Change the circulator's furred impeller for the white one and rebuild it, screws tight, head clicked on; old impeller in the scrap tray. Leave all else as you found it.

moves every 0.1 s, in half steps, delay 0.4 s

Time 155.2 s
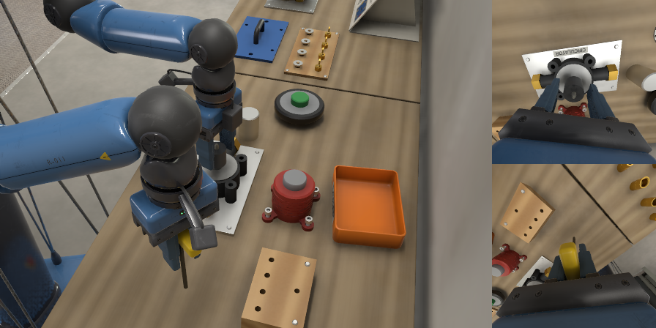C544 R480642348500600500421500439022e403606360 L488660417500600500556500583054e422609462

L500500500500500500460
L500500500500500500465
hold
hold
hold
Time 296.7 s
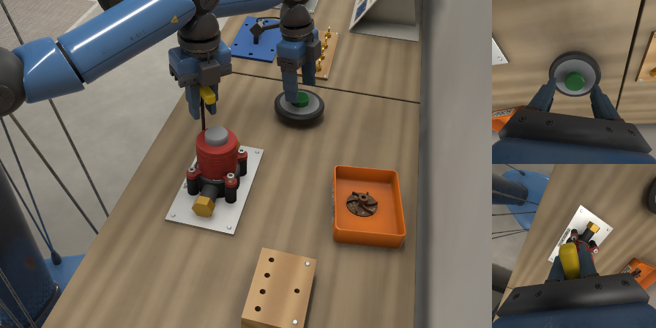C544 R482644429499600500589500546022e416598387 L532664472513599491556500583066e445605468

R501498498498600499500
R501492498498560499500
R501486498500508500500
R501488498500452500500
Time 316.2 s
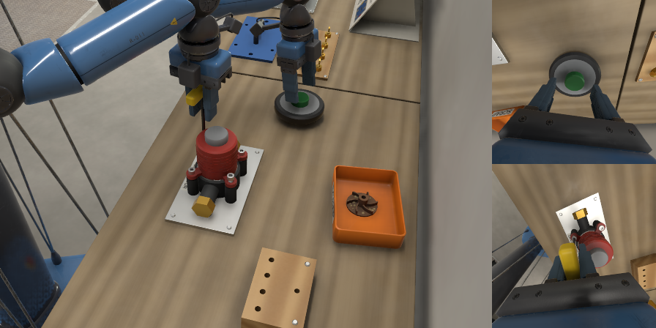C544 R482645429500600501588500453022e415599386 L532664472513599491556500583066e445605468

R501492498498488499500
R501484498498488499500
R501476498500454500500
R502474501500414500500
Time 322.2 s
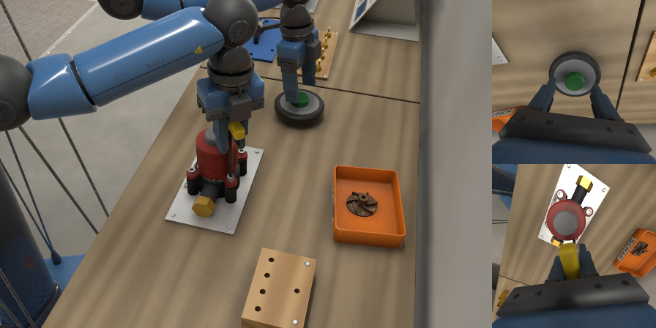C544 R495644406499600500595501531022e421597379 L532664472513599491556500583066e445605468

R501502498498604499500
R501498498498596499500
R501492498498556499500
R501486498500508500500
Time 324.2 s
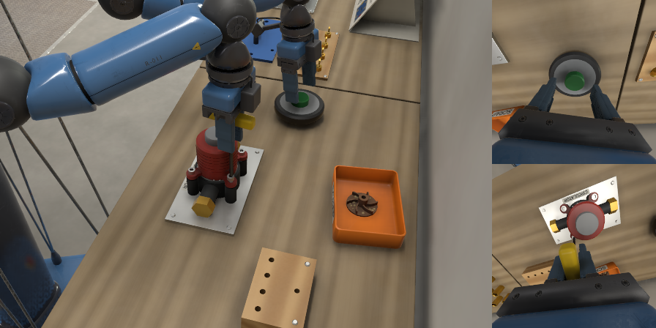C544 R495642406500600500531500595022e421598379 L532664472513599491556500583066e445605468

R500500500500394500500
R500498500500394500500
R500498500500394500500
R500498500500394500500
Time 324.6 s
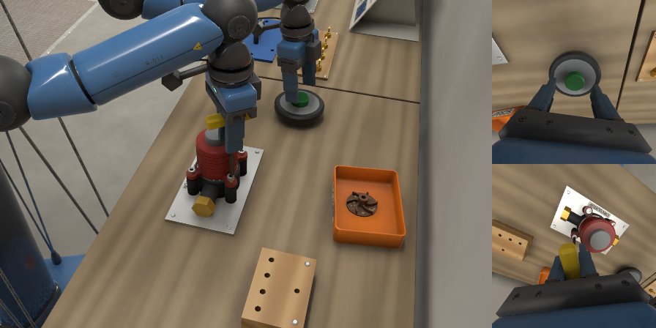C544 R495642405500600500452500588022e421598379 L532664472513599491556500583066e445605468

R501500498500394500500
R501500498500392500500
R500498500500392500500
R500498500500394500500
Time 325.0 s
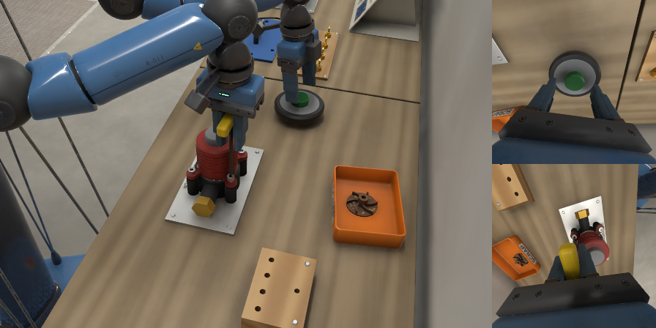C544 R495642405500600500403500526022e421598379 L532664472513599491556500583066e445605468

R499500502500394500500
R499500502500400500500
R500500500500438500500
R500502500
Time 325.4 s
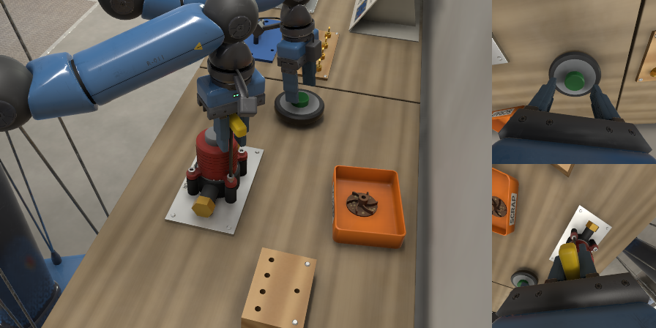C544 R495642405500600500415500447022e421597379 L532664472513599491556500583066e445605468

R500508500
R500514500500500500500
hold
R498504499500500500500
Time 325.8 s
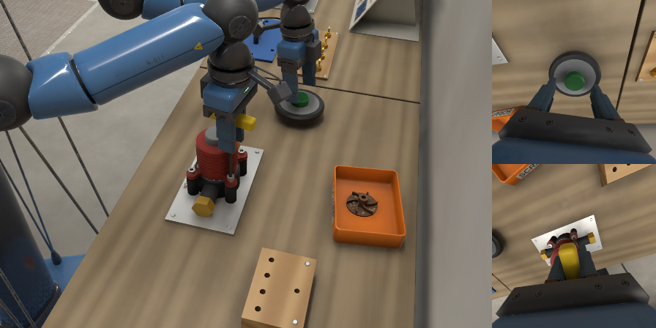C544 R495642405500600499458499409022e421597379 L532664472513599491556500583066e445605468

hold
hold
R500504500500546500500
R499504497500590500500
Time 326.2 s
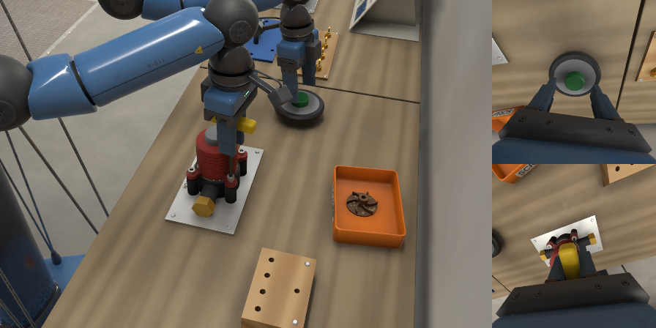C544 R495644406500600500458500409022e421597379 L532664472513599491556500583066e445605468

R499504497500606500500
R498504499500608500500
R500504500500610500500
R500504500500610500500
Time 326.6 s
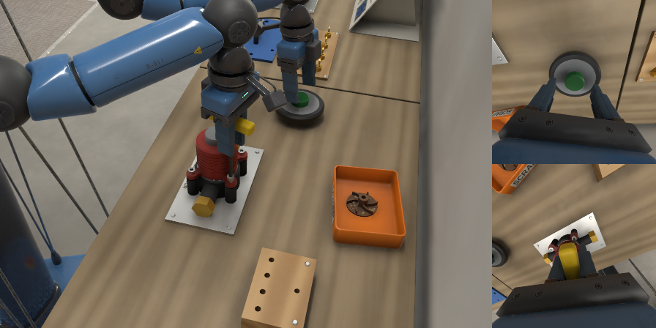C544 R495644405500600500438500421022e421598379 L532664472513599491556500583066e445605468

R500504500500608500500
R500504500500610500500
R500504500500610500500
R500504500498608499500
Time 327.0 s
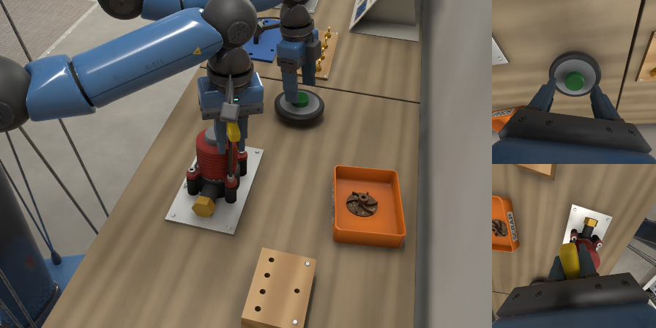C544 R495644405500600500400500491022e421598379 L532664472513599491556500583066e445605468

R500504500498608499500
R502504501500610500500
R502504501501610498500
R502504501499608497500
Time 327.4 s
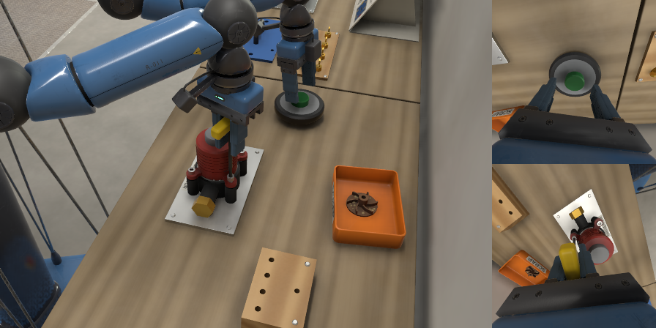C544 R495644405499600500425500566022e421598379 L532664472513599491556500583066e445605468

R503504499498608499500
R503504499498610499500
R503504499498610499500
R503504499499608497500
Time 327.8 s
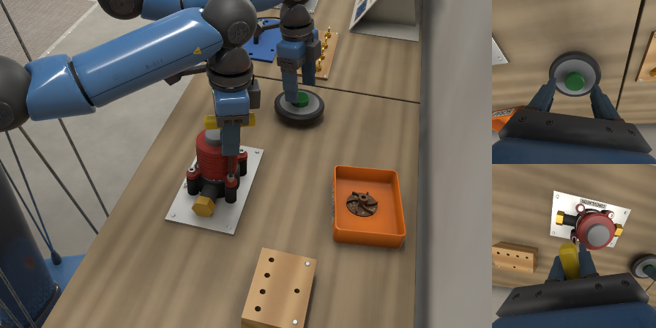C544 R495644406499600500498500600022e421598379 L532664472513599491556500583066e445605468

R501504498499608497500
R501504498498610499500
R504504498498610499500
R502504497498608499500
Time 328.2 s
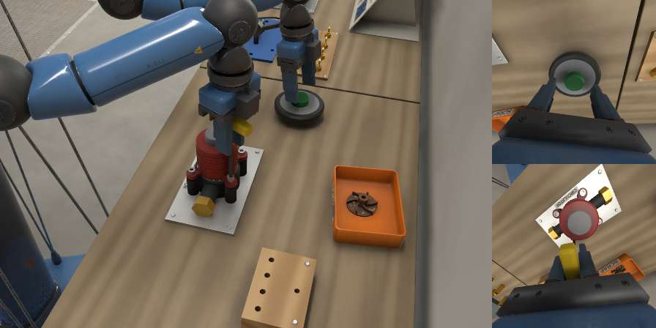C544 R495644406499600500571501570022e421598379 L532664473513599491556500583066e445605468

R502502497498608499500
R502502497498610499500
R502500497498610499500
R501498498497600501500
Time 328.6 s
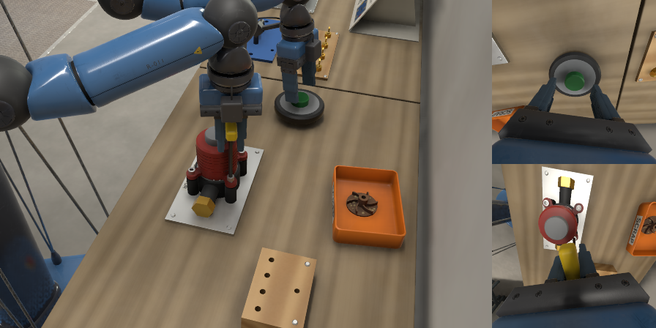C544 R495644406500600501600501496022e421598379 L532664472513599491556500583066e445605468

R501492498497560501500
R501486498498508499500
R498488499498452499500
R497494501500412500500
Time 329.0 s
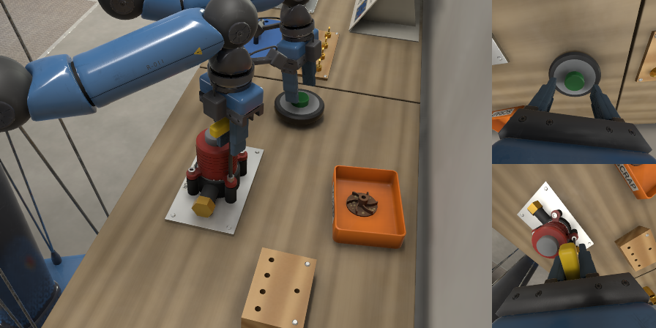C544 R495644406500600501565501424022e421598379 L532664472513599491556500583066e445605468

R497498501500396500500
R500500500500394500500
R500500500502394501500
R500498500502394501500
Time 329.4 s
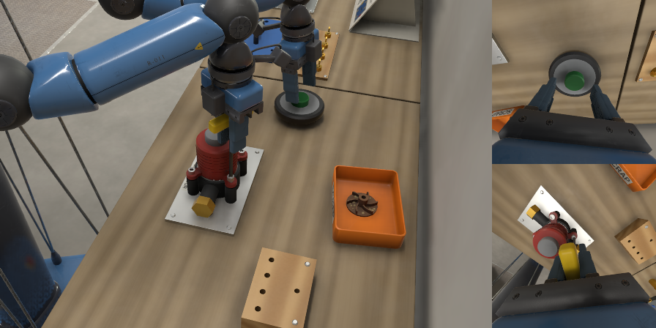C544 R495642406500600499572500430022e421597379 L532664472513599491556500583066e445605468

R497498501500394500500
R497500501500394500500
R498500499500394500500
R498500499500392500500
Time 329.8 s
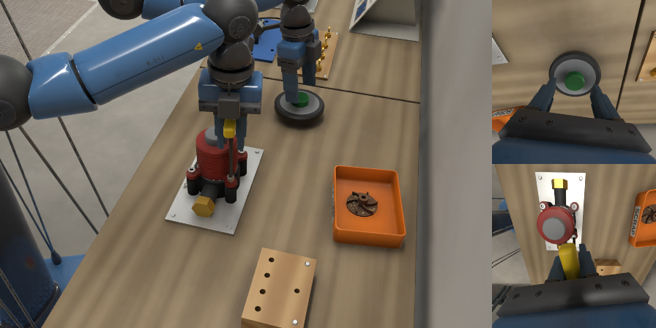C544 R495642406500600500600500504022e421597379 L532664472513599491556500583066e445605468

R498500499500392500500
R500498500500394500500
R501498498500394500500
R501498498500394500500
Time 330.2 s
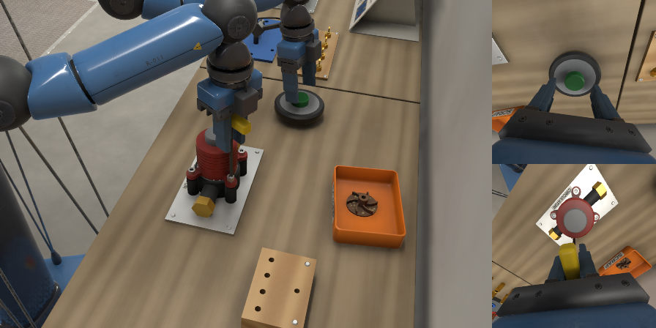C544 R495642406500600500566500575022e421598379 L532664472513599491556500583066e445605468

R498500499500394500500
R498500499500392500500
R500500500500392500500
R500498500500394500500
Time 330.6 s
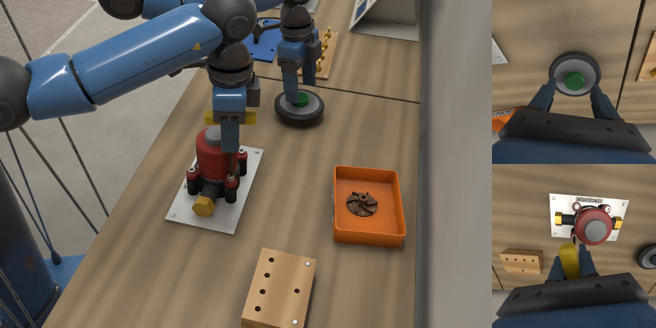C544 R495642405500600500491500600022e421598379 L532664472513599491556500583066e445605468

R501498498500394500500
R501498498500394500500
R502500501500394500500
R500500500500392500500
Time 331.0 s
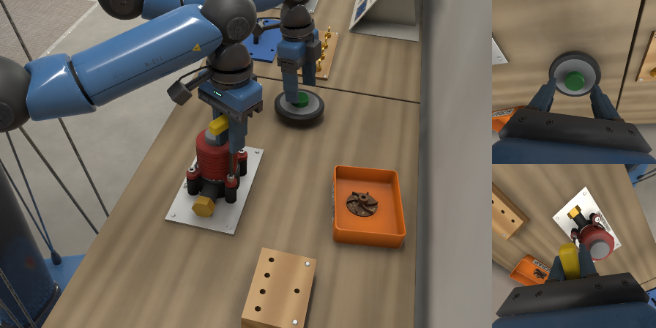C544 R495642405500600500421500561022e421598379 L532664472513599491556500583066e445605468

R500498500500392500500
R500498500500394500500
R499500502500394500500
R499500502500400500500
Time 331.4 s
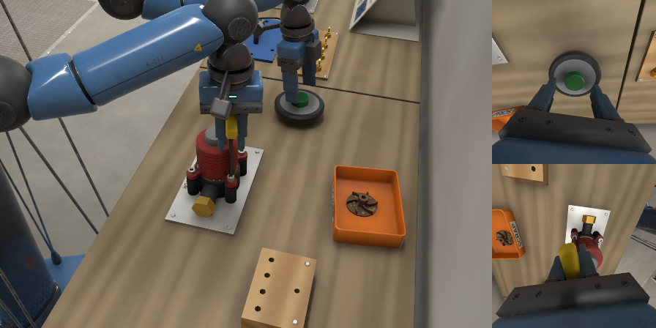C544 R495642405500600500401500485022e421598379 L532664472513599491556500583066e445605468

R500500500500438500500
R500502500
R500508500
R500514500500500500500
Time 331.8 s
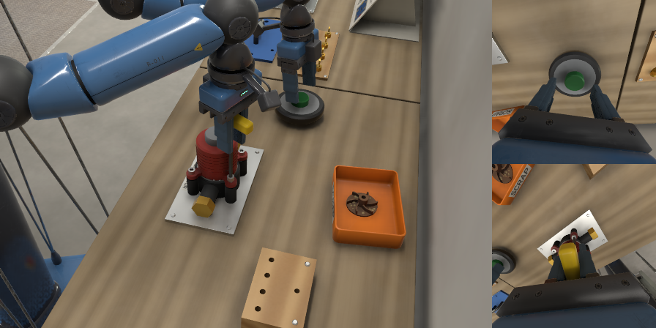C544 R495642405500600500442500418022e421597379 L532664472513599491556500583066e445605468

hold
hold
hold
R498504499500546500500
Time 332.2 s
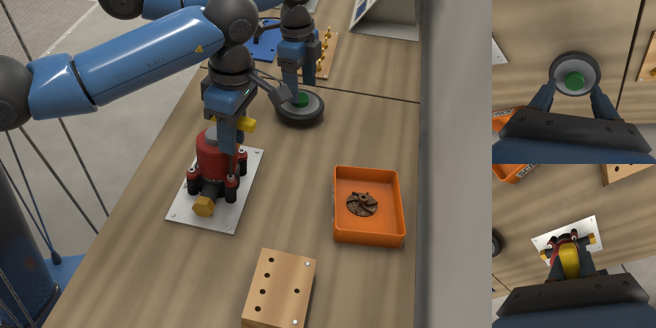C544 R495644406500600500458500409022e421597379 L532664472513599491556500583066e445605468

R498504499500590500500
R498504499500606500500
R498504499500608500500
R498504499500610500500
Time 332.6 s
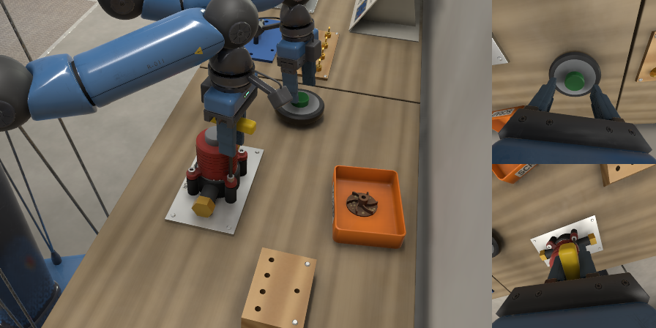C544 R495644406500600500454500411022e421597379 L532664472513599491556500583066e445605468

R500504500500610500500
R500504500500608500500
R500504500500608500500
R500504500500610500500
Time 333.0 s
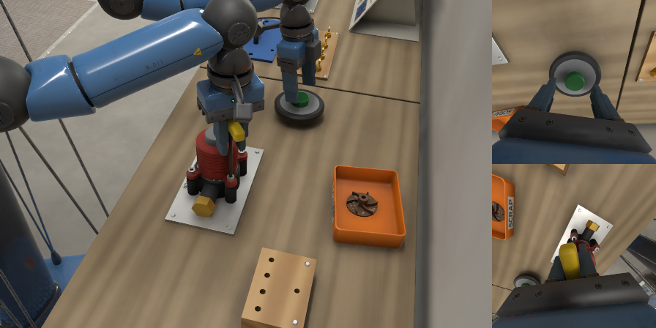C544 R495644405500600500404500471022e421598379 L532664472513599491556500583066e445605468

R500504500498610499500
R500504500498608499500
R500504500500608500500
R503504499501610498500
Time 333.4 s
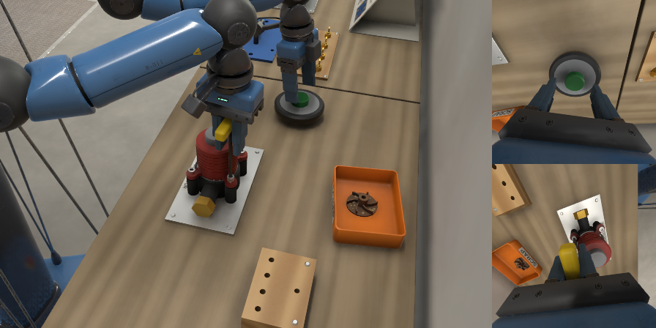C544 R495644405500600500413500550022e421598379 L532664472513599491556500583066e445605468

R503504499499610497500
R503504499498610499500
R503504499498608499500
R503504499498608499500
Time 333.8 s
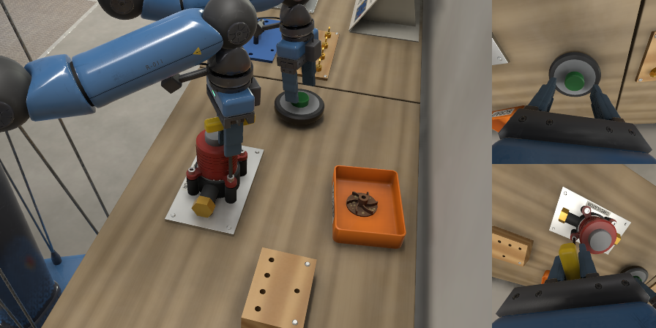C544 R495644406499600500477500597022e421598379 L532664472513599491556500583066e445605468

R503504499498610499500
R501504498499610497500
R501504498499608497500
R503504499498608499500
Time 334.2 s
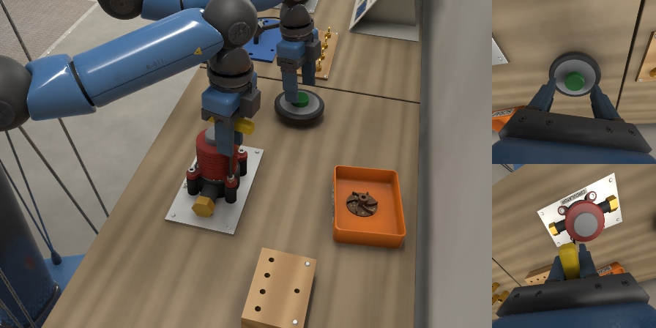C544 R495644406499600500555500583022e421598379 L532664472513599491556500583066e445605468

R504504498497610501500
R502502497498610499500
R502502497498610499500
R502500497498610499500
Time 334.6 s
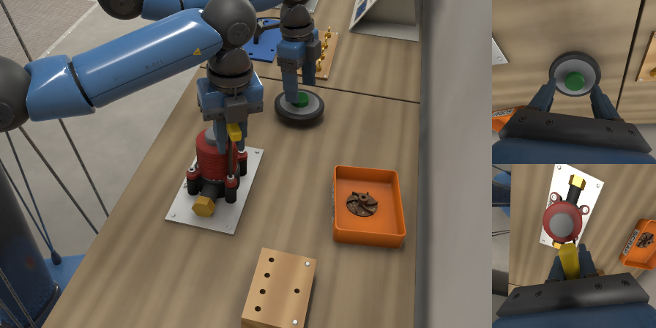C544 R495644406500600501599500517022e421598379 L532664472513599491556500583066e445605468

R501498498498600499500
R501492498498558499500
R501486498498508499500
R499488497498454499500
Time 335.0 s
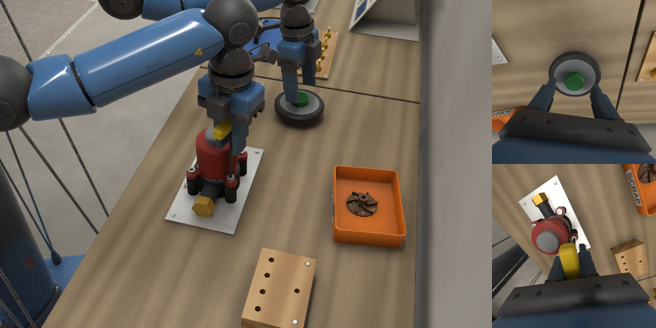C544 R495644406500600501579501439022e421598379 L532664472513599491556500583066e445605468

R498494499500412500500
R499498502500396500500
R499500502500394500500
R497500501500394500500
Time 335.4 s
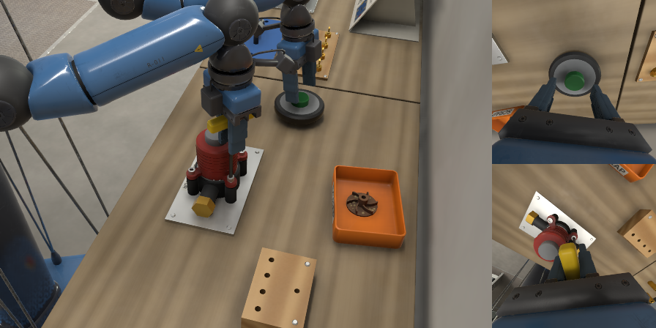C544 R496643406500600500558500419022e421598379 L532664472513599491556500583066e445605468

R497500501500394500500
R500498500500394500500
R500498500500392500500
R498500499499392502500
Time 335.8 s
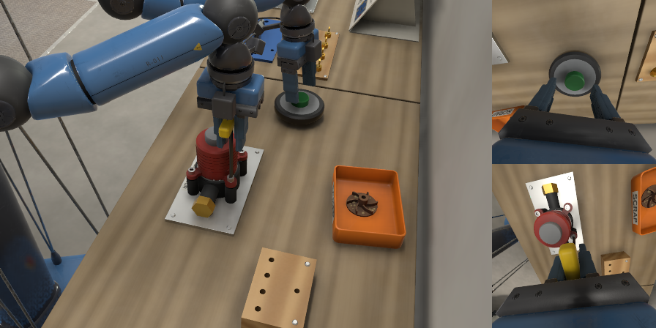C544 R495643406500600500599500483022e421598379 L532664472513599491556500583066e445605468

R498500499499394502500
R498498499502394501500
R498498499502394501500
R498500499500394500500
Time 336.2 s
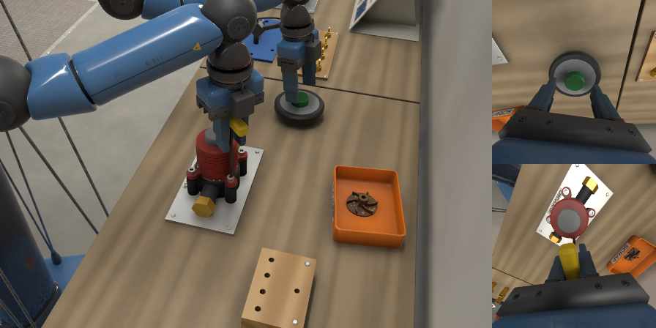C544 R495643406500600500580500561022e421598379 L532664472513599491556500583066e445605468

R500500500500392500500
R500500500500392500500
R501498498500394500500
R501498498500394500500
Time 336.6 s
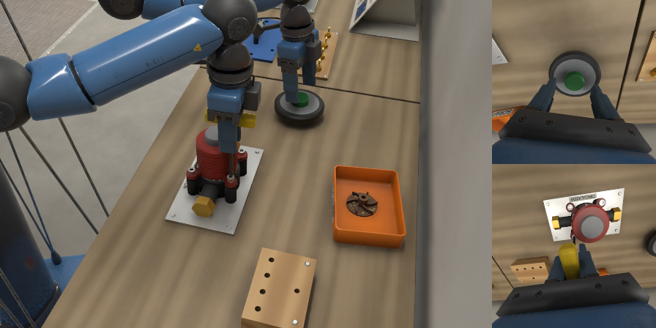C544 R495643406500600500511500599022e421598379 L532664472513599491556500583066e445605468

R501498498500392500500
R500500500500394500500
R500500500500394500500
R500498500500394500500
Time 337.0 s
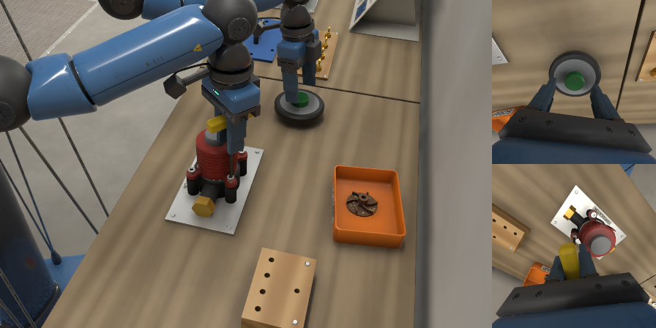C544 R495643405500600500444500583022e421598379 L532664472513599491556500583066e445605468

R500498500500392500500
R500500500500392500500
R500500500502394501500
R500498500502394501500
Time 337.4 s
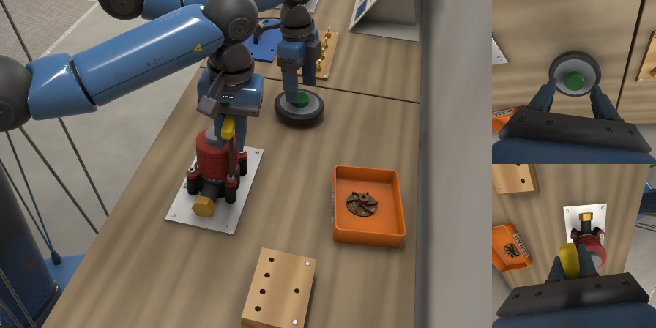C544 R495643405500600500400500506022e421598379 L532664472513599491556500583066e445605468

R502498501501400498500
R499500502501438498500
R499504502
R500510500
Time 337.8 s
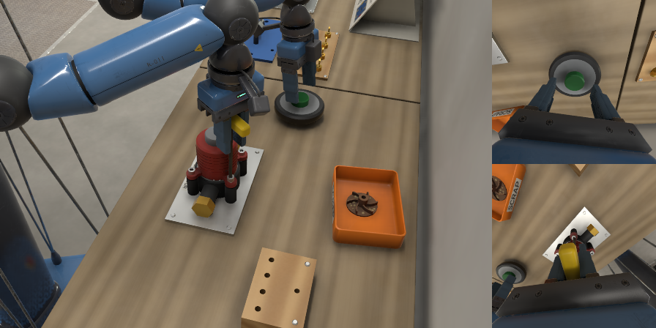C544 R495643405499600500427500431022e421597379 L532664472513599491556500583066e445605468

R500512500500500500500
R498510499
hold
hold
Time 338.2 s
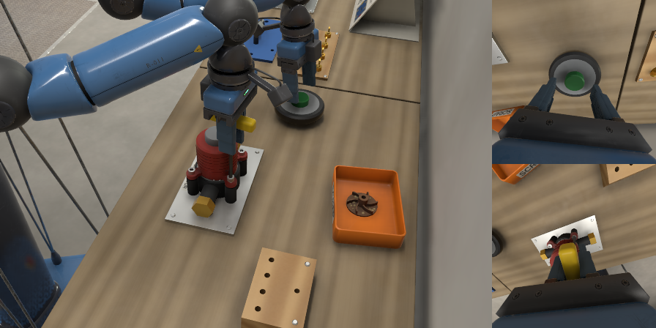C544 R495643406500600500458500409022e421598379 L532664472513599491556500583066e445605468

R500504500499546502500
R501504498499590502500
R498504499500606500500
R498504499500610500500
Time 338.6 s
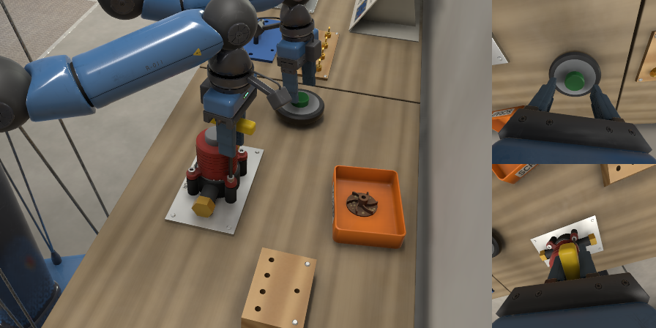C544 R495644406500600500458500409022e421598379 L532664472513599491556500583066e445605468

R498504499500610500500
R500504500500610500500
R500504500500608500500
R500504500500608500500
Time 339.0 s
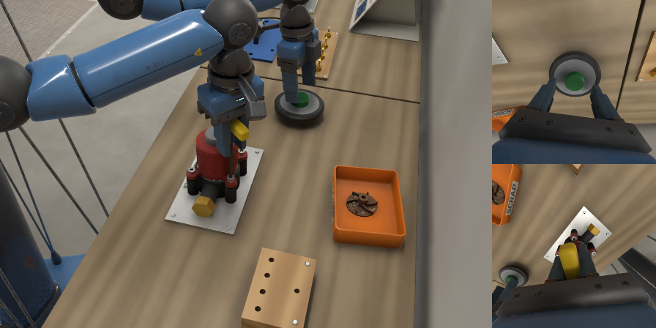C544 R495645405500600500412500452022e421598379 L532664472513599491556500583066e445605468

R500504500498610499500
R500504500498610499500
R502504501501610498500
R502504501501608498500
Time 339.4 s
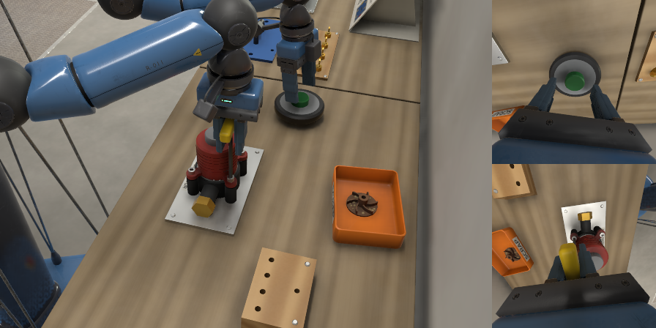C544 R495645405500600500405500531022e421598379 L532664472513599491556500583066e445605468

R502504501498608499500
R502504501498610499500
R503504499499610497500
R503504499499608497500
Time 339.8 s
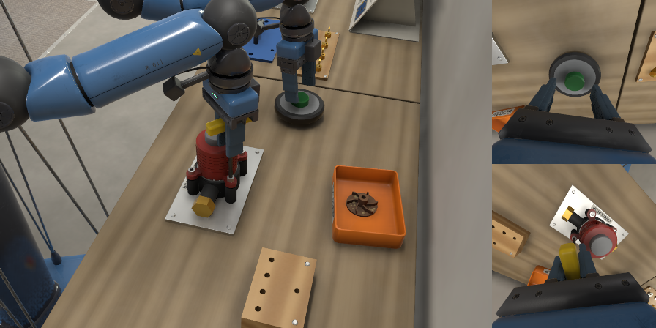C544 R495645406499600500458500591022e421598379 L532664472513599491556500583066e445605468

R503504499499608497500
R503504499499610497500
R503504499498610499500
R504504498498608499500
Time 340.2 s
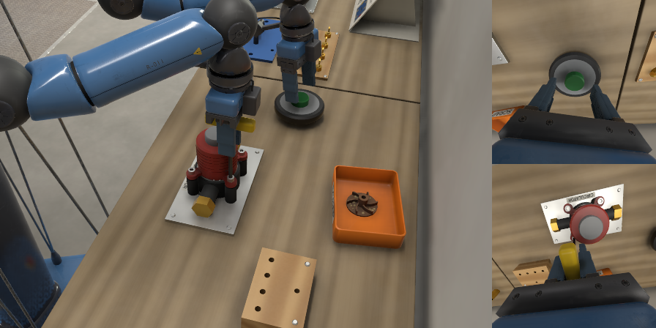C544 R495645406499600500538500593022e421598379 L532664472513599491556500583066e445605468

R504504498498608499500
R502504497498610499500
R502502497498610499500
R502502497498608499500
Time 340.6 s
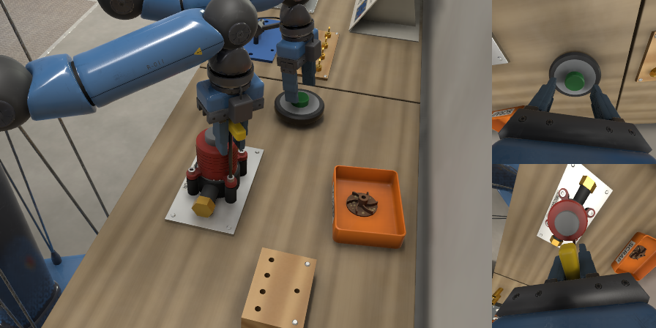C544 R495645406499600500593501536022e421598379 L532664472513599491556500583066e445605468

R502500497498608499500
R501498498497602498500
R501492498498560499500
R501486498498508499500
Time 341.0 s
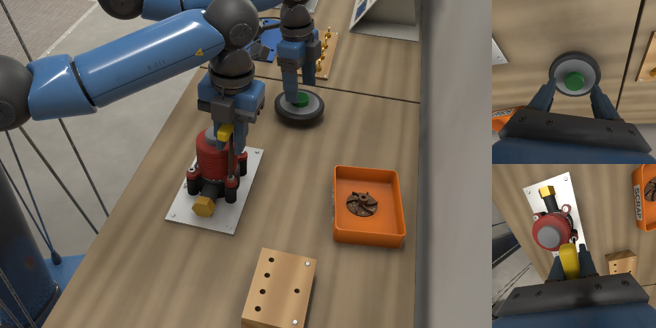C544 R495645406499600501590501456022e421597379 L532664472513599491556500583066e445605468

R501488498498452499500
R497496501500412500500
R497498501500396500500
R497498501500394500500
